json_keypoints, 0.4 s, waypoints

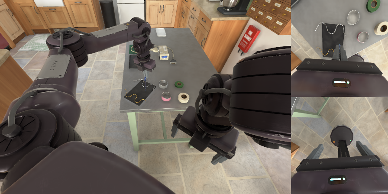R 306 28 294, 0 0 -100, 0 -100 0, 110. L 597 417 156, 18 1 -98, 6 -100 0, 2. Camera 117 51 658, 52 40 -76, 61 -79 0
{"right": {"points": [306.3, 28.2, 413.9, 306.2, 93.0, 293.8, 306.2, -37.0, 294.0]}, "left": {"points": [575.4, 415.3, 273.8, 597.6, 405.7, 155.8, 596.2, 427.5, 155.8]}}

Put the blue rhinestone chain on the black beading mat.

{"right": {"points": [306.8, 28.2, 413.7, 306.5, 92.9, 293.6, 306.6, -37.1, 293.9]}, "left": {"points": [567.2, 438.2, 229.0, 588.5, 429.9, 110.8, 587.4, 449.8, 110.8]}}
